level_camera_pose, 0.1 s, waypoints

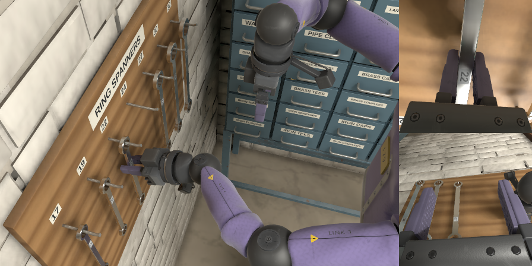R 115 580 510, 0 100 0, -28 0 -96, 68. L -160 727 460, -91 31 27, -28 0 -96, 15. Camera 2033, -1 80 60, 100 1 0
R529645378500600500472500404068 L460682365409531527472500404015

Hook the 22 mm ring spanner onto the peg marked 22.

L460682365409531526472499404046
